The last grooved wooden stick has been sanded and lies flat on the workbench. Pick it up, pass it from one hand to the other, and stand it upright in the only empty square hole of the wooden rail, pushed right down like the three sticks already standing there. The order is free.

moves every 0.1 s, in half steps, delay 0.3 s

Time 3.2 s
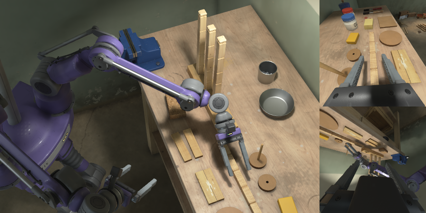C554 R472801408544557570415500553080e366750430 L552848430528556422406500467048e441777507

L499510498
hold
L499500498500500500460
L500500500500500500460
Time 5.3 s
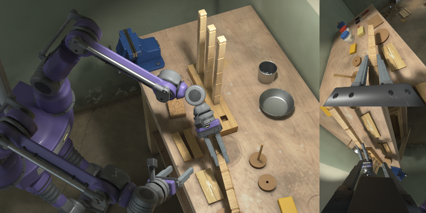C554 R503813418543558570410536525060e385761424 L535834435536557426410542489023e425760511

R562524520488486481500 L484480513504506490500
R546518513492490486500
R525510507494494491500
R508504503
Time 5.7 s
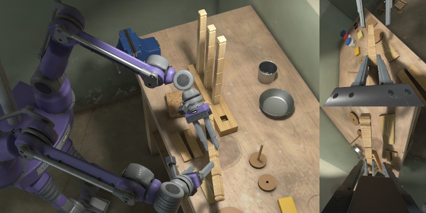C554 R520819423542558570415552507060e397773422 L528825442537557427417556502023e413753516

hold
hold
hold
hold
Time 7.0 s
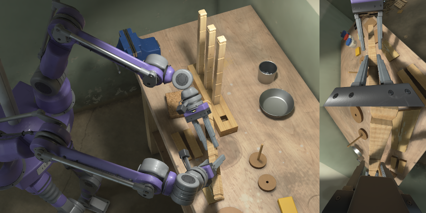C554 R530828434543558569418557503048e405781425 L528825443537557427418557502023e412752516

R500500500500500500460
R500500500500500500460
R500500500500500500460
R500500500500500500462
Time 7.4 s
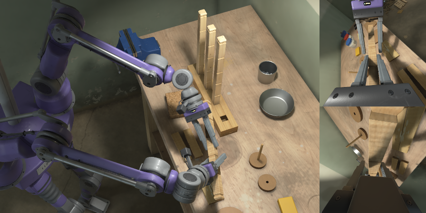C554 R531830436543558569418557503048e406781425 L527825443537557427418557502023e412752516

hold
hold
hold
hold
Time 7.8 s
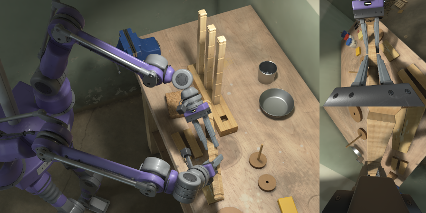C554 R531830436543558569418557503023e406781425 L528825443538557427418557502023e412752516

L498500501500502500523
hold
hold
L500500500
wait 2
L494492507500500500514
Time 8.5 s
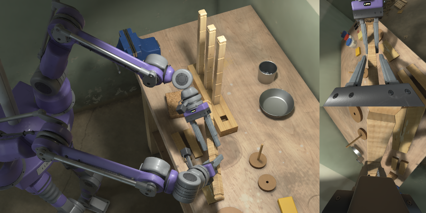C554 R531830436543558569418557503023e406781425 L527825443537557427418557502046e412752516

L482480518
L471472535
L465468553501500497500
R500496504497498497500 L462468565
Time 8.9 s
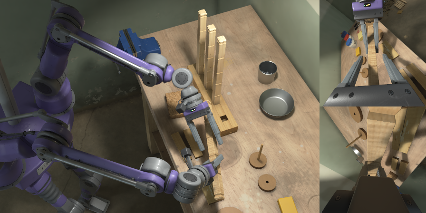C554 R531830436543558569418557503023e406781425 L527824444537557427418557503060e411752516

R503492512491494493500 L462470572498498496500
R506486519486490486500 L464472575498498496500
R505480524479488480500 L464474575
R506474526478486477500 L464474575501500497500
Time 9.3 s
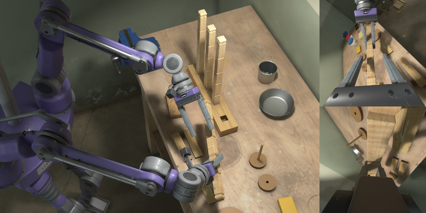C554 R531829437543559569419558501023e406781426 L519817455538557427419558503060e401748520

R508470529477486475500 L464476575
R509470527477486475500 L464476575499498498500
R509468529475486476500 L464476575498498496500
R509468529477486475500 L463476573
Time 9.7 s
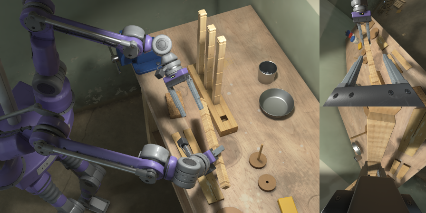C554 R533825442545562564429568484023e405778429 L511811472540556427420560502060e389745523

R508468529477486475500 L464476571501500497500
R508468529478488477500 L469478562
R509466529476488477500 L474482552499500498500
R510468530475486476500 L484486535
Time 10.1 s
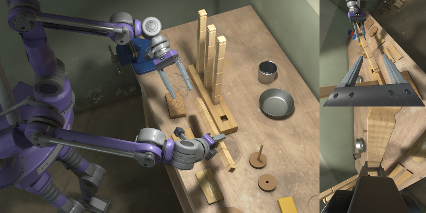C554 R535818448551564557445575464023e402773433 L503806488542554427421562501060e379744523

R510468530477486475500 L493494516
R510468530477486475500
R510468530475486476500
R508468531476486477500
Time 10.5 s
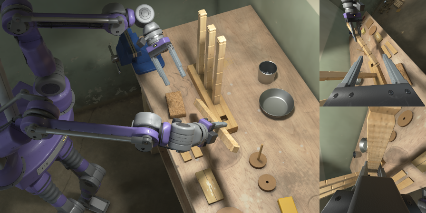C554 R537811455557565550463575445023e399769437 L499802498543554427422563501060e374744520

R509470533476488477500
R509470533477488475500
R509470533475486476500
R508472531476486477500
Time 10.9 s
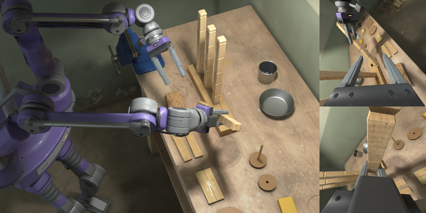C554 R539805461563563545482568429023e396766441 L499802498543554427422563501060e374744520

R509474533476486477500
R509474533476486477500
R510474535476486477500
R510476535475486476500
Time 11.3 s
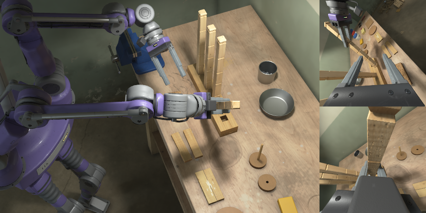C554 R541799468570559540501555417023e394763444 L499802498543554427422563501060e374744520

R510480535475486476500
R508484536476488477500
R508488536474488478500
R508498531477488481500
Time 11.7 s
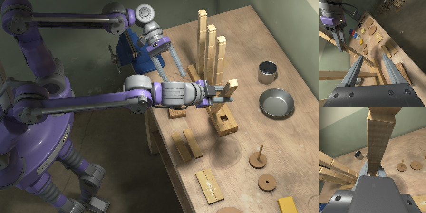C554 R543794475575555537517539409023e392762447 L499802498543554427422563501060e374744520

R505510524483490485500
R503514514490494491500
R500508506
hold
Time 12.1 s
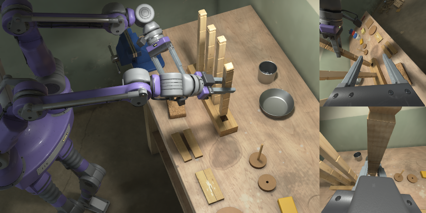C554 R545792483580548535531516406023e391762449 L499802498543554427422563501060e374744520

hold
R498502501
R498506501
R496508502499498498500
R496510502
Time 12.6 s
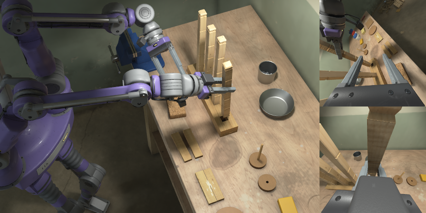C554 R545794484581547535533513406023e391761450 L499802498543554427422563501060e374744520

R498510501
R500510500
R500510500
R500510500
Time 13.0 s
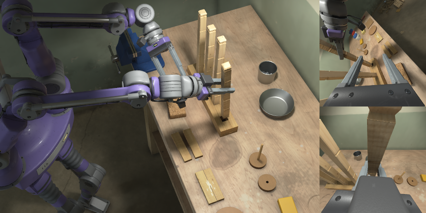C554 R544795484581547535534512407023e391761450 L499802498543554427422563501060e374744520

R500508500
R500508500
R500510500
R501500502
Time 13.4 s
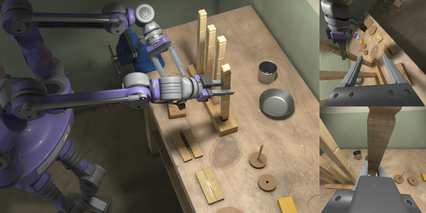C554 R544798484581547535534512407023e391761450 L499802498543554427422563501060e374744520

hold
hold
R500500500
hold
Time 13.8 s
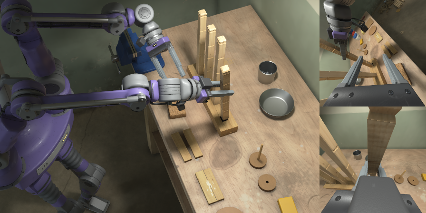C554 R544798484581546535534512407023e390761449 L498802497543554427422563501060e374744520

hold
R498500494
R493500488
R492500486
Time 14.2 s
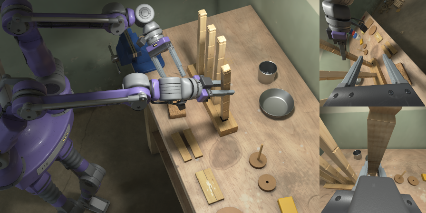C554 R544798484581547535534512407023e391761450 L499802498543554427422563501060e374744520

R495500489498500501500
R503502501491500506500
R507502512486500508500
R510504520484500509500
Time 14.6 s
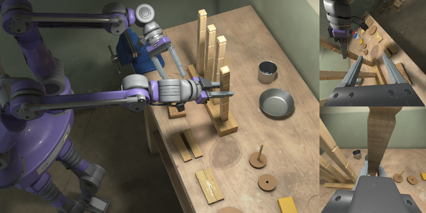C554 R543798482581546536534512407023e390760449 L499802498543554427422563501060e374744520

R511504521483500507500
R511506521485500506500
R511508521487500505500
R510510520491500504500
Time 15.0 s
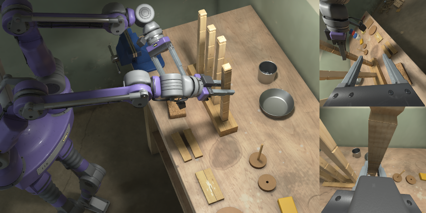C554 R545798484580550533533509406023e392762451 L499802498543554427422563501060e374744520

R509510518494500502500
hold
R503504507500500500500
R502504504
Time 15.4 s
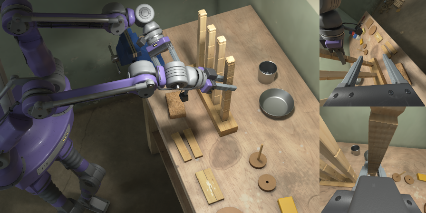C554 R547799489577557528533502406023e396766454 L499802498543554427422563501060e374744520

hold
R503506501
R503514501
R503524503
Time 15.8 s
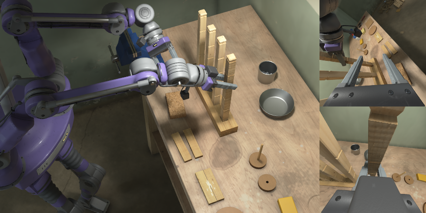C554 R547800491577558526533499406023e397767455 L499802498543554427422563501060e374744520

R503530503
R503528503
R503524501
R503520501
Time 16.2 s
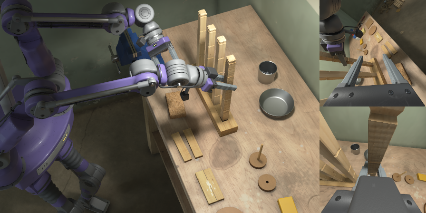C554 R547802491577558526533499406023e397767455 L499802498543554427422563501060e374744520

R503516503
R503518503
hold
hold
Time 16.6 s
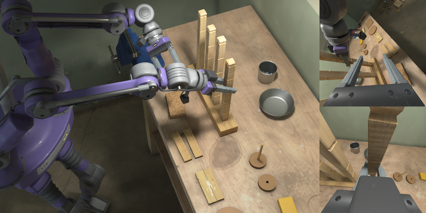C554 R547805490577558527533500406023e397767454 L498802498543554427422563501060e374744520

R505510502
R505502502501500502523
hold
R503500503
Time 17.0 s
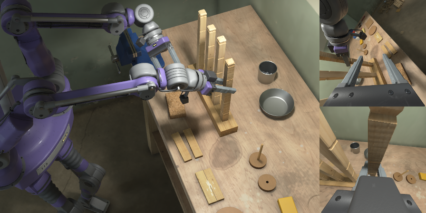C554 R547805490577558527533500406023e397766454 L498802498543554427422563501060e374744520

hold
hold
hold
R497498497500500500514
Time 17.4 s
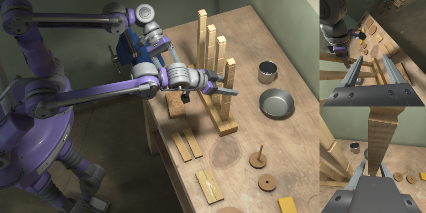C554 R548805491577558527533500406046e397767455 L499802498543554427422563501060e374744520

R475482491
R452464483
R433450478
R425446474
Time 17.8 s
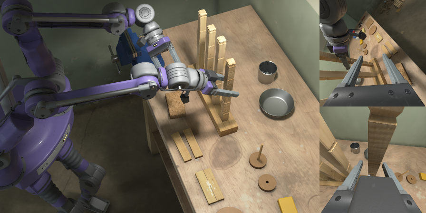C554 R547804490577558527533500406060e397767454 L499802498543554427422563501060e374744520

R425444474
R429446475
R440456479
R455468484
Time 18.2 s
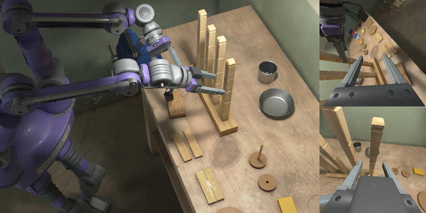C554 R532794486577558527533500406060e384757451 L499802498543554427422563501060e374744520

R477482492
hold
R500500500
hold
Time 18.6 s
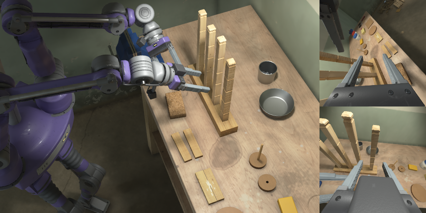C554 R521785482577558527533500406060e371750448 L499802498543554427422563501060e374744520

hold
hold
hold
hold
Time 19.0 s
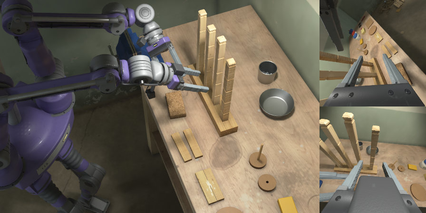C554 R521785481577558527533500406060e370750447 L499802498543554427422563501060e374744520

hold
hold
hold
hold
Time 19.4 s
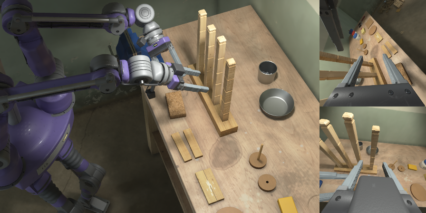C554 R521785481577558527533500406060e370750447 L499802498543554427422563501060e374744520

hold
hold
hold
hold
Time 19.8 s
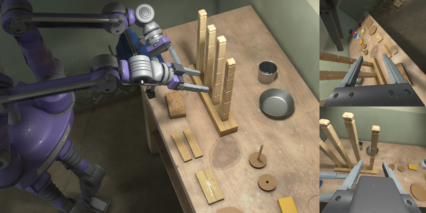C554 R521785481577558527533500406060e370750447 L499802498543554427422563501060e374744520

done
